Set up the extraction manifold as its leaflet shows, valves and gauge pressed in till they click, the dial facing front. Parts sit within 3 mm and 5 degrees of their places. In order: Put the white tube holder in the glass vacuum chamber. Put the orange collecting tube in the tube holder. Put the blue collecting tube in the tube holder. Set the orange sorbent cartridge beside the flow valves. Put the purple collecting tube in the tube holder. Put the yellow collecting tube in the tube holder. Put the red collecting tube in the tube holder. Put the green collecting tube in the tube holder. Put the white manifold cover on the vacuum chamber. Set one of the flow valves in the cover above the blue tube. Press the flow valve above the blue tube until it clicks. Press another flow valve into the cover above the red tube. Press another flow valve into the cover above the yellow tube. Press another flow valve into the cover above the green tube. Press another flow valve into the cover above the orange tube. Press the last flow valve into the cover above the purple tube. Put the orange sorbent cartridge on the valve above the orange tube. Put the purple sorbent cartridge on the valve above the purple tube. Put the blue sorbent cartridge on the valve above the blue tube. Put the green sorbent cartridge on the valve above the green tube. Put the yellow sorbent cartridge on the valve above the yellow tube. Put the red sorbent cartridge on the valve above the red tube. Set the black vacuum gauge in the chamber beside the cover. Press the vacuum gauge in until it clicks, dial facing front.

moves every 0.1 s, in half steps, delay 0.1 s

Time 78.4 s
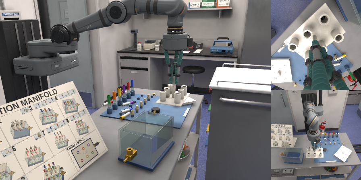C518 R540567490500600499459500409013e483495508

B501443499
B501450499
B500459499
B500471499
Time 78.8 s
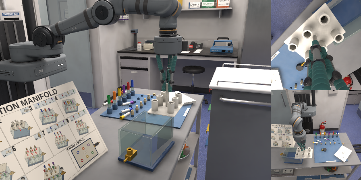C518 R529567466501600500459500409013e473495485

B500485500
hold
hold
hold
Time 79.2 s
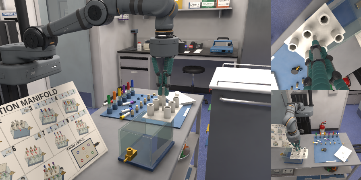C518 R526567458501600500459500409013e470495477

hold
hold
hold
hold
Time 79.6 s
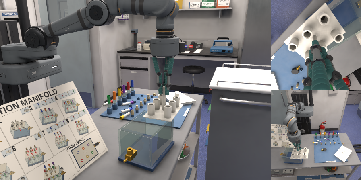C518 R526567459500600500459500409013e470495478

hold
R478500480500504500500
R456500458500508500500
R440496442502510500500
